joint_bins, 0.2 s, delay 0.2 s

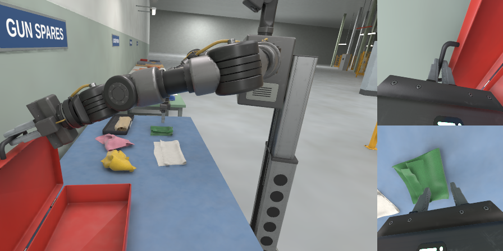R joints 86 31 -125 69 -53 9 -61, 586 -351 871, 0 1 -100, 23 -97 -1, 49. L joints 88 80 -105 83 -10 -20 11, 639 708 1131, 86 31 -41, -39 -14 -91, 10. Torso joints 845. Base. Camera 179 1122 1351, 15 -94 -32, -98 -18 7

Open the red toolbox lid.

128 128 128 127 128 128 128 114 126 126 128 124 132 129 128 1 128 128 128 128
